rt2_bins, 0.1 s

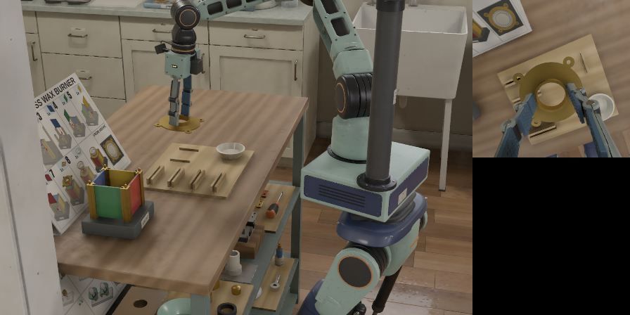R 530 71 170, 10 2 -99, 19 -98 0, 57. Base. Camera -626 1504 882, 51 -75 -42, -83 -56 -1

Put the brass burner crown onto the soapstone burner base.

0 125 148 131 128 130 129 170 128 128 128
